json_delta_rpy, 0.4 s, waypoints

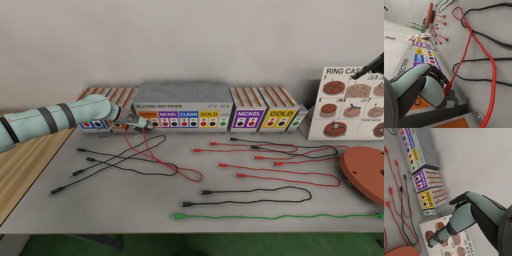R 470 -410 343, 11 -27 -96, 93 36 0, 61, tips 13 -11 103, 13 89 104, 5 37 63. L 621 203 48, 41 0 -91, -1 100 0, 10, tips 15 -24 91, 15 -55 92, 5 -36 62. Base. Head 0 34. Camera 184 -1 507, 70 0 -72, 0 -100 0

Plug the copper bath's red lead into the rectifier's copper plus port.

{"right": {"position": {"x": 0.8, "y": 0.0, "z": -0.5}, "rotation": {"roll": 0.0, "pitch": 0.1, "yaw": 0.0}, "thumb": {"thumb_x": -0.3, "thumb_y": 0.3, "thumb_z": 0.1}, "index": {"index_x": 0.4, "index_y": 0.2, "index_z": 0.3}, "middle": {"middle_x": -0.2, "middle_y": -0.4, "middle_z": 0.6}}, "left": {"position": {"x": -7.2, "y": -2.7, "z": -1.1}, "rotation": {"roll": 0.0, "pitch": 0.1, "yaw": 0.0}, "grip": 0.09, "thumb": {"thumb_x": 0.0, "thumb_y": -2.0, "thumb_z": -1.0}, "index": {"index_x": 0.5, "index_y": 4.0, "index_z": -1.0}, "middle": {"middle_x": -0.1, "middle_y": -0.1, "middle_z": -0.5}}, "base": {"forward": -0.1, "left": 0.1, "turn_left": 0.0}}
